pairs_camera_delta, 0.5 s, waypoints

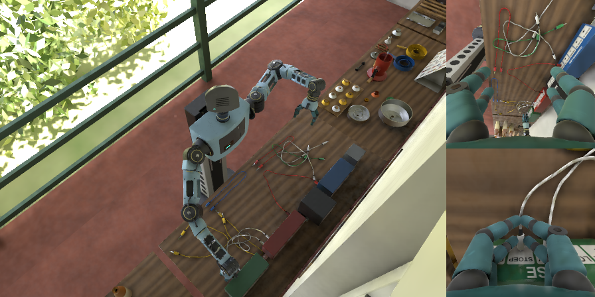R 30 649 1651, -1 48 88, 70 -63 35, 0, tips 19 -6 130, 19 7 131, -19 12 131, -19 -11 131. L 468 -176 1805, -10 70 70, 83 45 -32, 88, tips 19 52 131, 19 -52 131, -19 -52 131, -19 52 131. Base. Camera 2594, -5 -53 -85

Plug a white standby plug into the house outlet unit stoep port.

R: position x=-2 y=+0 z=+5 rotation rx=-3.5 ry=+2.8 rz=-1.6 grip=+16 thumb thumb_x=+0 thumb_y=-10 thumb_z=+1 index index_x=+0 index_y=+9 index_z=+0 middle middle_x=+0 middle_y=+5 middle_z=+0 ring ring_x=+0 ring_y=-5 ring_z=+0 | L: position x=+0 y=+0 z=+0 thumb thumb_x=+0 thumb_y=-1 thumb_z=+0 index index_x=+0 index_y=+0 index_z=+0 middle middle_x=+0 middle_y=+0 middle_z=+0 ring ring_x=+0 ring_y=+1 ring_z=-1 | base forward=+0 left=+1 turn_left=+0.0
